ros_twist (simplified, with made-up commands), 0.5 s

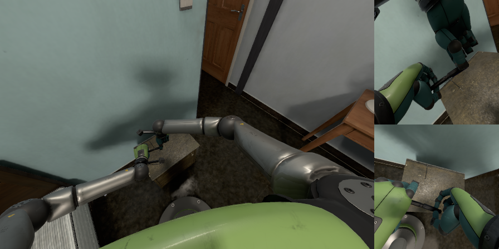R 492 50 227, -48 8 -88, 88 -2 -48, 1, tips 18 34 107, 22 55 108, 7 45 63, -10 43 56, -22 41 51. L 499 139 214, 36 0 -93, -93 -7 -36, 0, tips 17 -40 105, 20 -50 106, 7 -45 62, -10 -43 56, -22 -42 51. Camera 121 -19 949, 57 -15 -81, -25 -97 0

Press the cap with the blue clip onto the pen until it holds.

right_twist: {linear: {x: 0.000, y: 0.000, z: -0.002}, angular: {x: 0.03, y: 0.01, z: 0.00}}
right_gripper: {position: 0.000}
right_thumb: {thumb_x: 0.000, thumb_y: 0.000, thumb_z: 0.000}
right_index: {index_x: 0.000, index_y: 0.000, index_z: 0.000}
right_middle: {middle_x: 0.000, middle_y: 0.000, middle_z: 0.000}
right_ring: {ring_x: 0.000, ring_y: 0.000, ring_z: 0.000}
right_little: {little_x: 0.000, little_y: 0.000, little_z: 0.000}
left_twist: {linear: {x: 0.000, y: 0.002, z: 0.002}, angular: {x: 0.03, y: 0.01, z: 0.00}}
left_gripper: {position: 0.015}
left_thumb: {thumb_x: -0.001, thumb_y: 0.033, thumb_z: 0.006}
left_index: {index_x: -0.006, index_y: -0.038, index_z: 0.005}
left_middle: {middle_x: 0.000, middle_y: 0.002, middle_z: 0.017}
left_ring: {ring_x: 0.000, ring_y: 0.006, ring_z: 0.019}
left_little: {little_x: 0.001, little_y: 0.005, little_z: 0.016}
